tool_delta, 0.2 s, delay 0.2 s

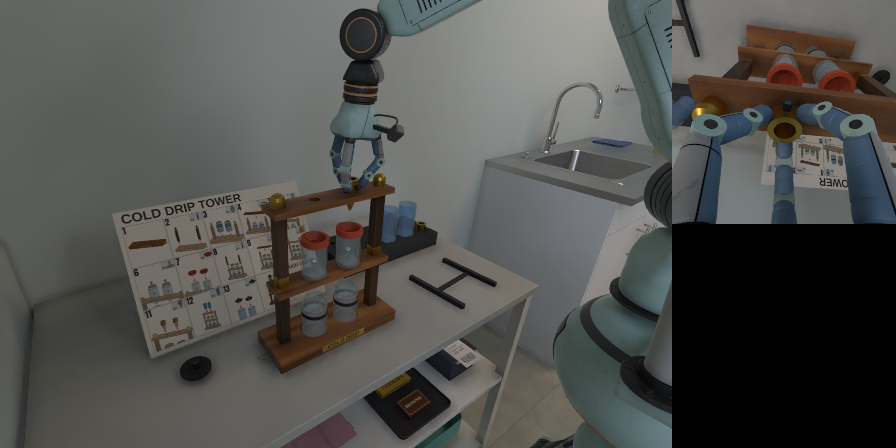R 35 221 675, -5 100 6, -98 -4 -21, 27, tips 0 -21 147, 20 11 146, -18 11 147. Base. Camera 568, 1 42 91, 100 -3 0

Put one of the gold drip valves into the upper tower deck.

R501501500500500500518t500492500i508504500m492504500 B500500500
